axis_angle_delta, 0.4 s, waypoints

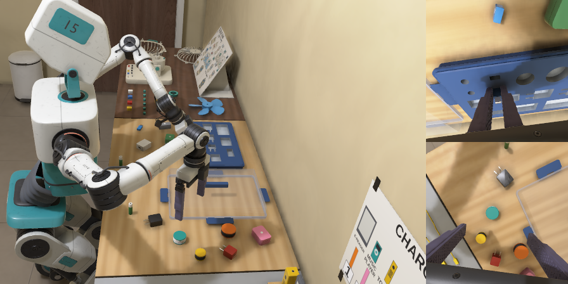R 399 -400 162, 0 0 -100, 71 71 0, 128. L 573 70 47, 58 -10 -81, 17 99 0, 17. Base. Camera 70 -1399 1091, 30 78 -55, 95 -29 10

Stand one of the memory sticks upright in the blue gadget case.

right position: 0.0 0.1 0.0
left position: 0.0 0.0 -0.1; rotation: -0.78 0.41 -0.47 0.5; gripper: 3.6
base: 0.0 0.0 0.0
